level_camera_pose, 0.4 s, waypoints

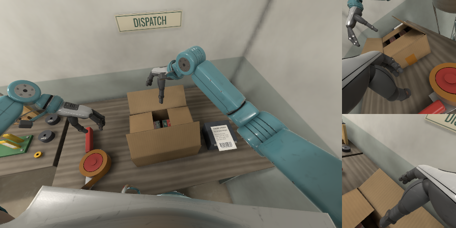R -70 399 402, -32 93 -17, -52 -2 86, 96, tips 15 -12 123, 21 104 125, 4 106 125. L -319 473 265, 9 98 -17, -96 4 -29, 44, tips 15 -18 124, 24 -76 125, 6 -77 125. Base. Head 5 54. Camera 604, 0 81 58, 100 0 0
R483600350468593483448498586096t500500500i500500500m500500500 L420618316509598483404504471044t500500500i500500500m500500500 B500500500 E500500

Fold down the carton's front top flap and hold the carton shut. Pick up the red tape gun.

R468609352462590478464508593096i500501500 L406628314509597476406500466043t500501500m500501500
